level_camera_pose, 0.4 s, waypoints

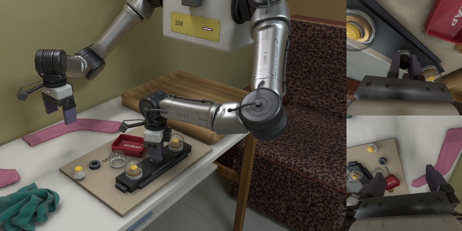R -351 500 915, 0 100 0, -76 0 65, 94. L -49 615 868, 0 100 0, 21 0 98, 21. Base. Camera 683, 0 48 88, 100 -1 0
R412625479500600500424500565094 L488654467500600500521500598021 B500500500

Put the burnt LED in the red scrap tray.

L485649470500600500514500599016
